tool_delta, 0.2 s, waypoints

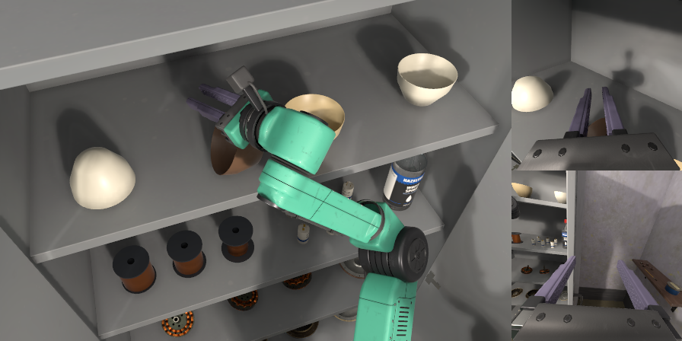R 744 719 155, -27 7 96, 96 -4 27, 80. L -104 474 549, -66 27 70, 64 -29 71, 20. Camera 2054, -2 77 64, 100 3 0

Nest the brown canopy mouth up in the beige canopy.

R500500500 L500490486468490486500
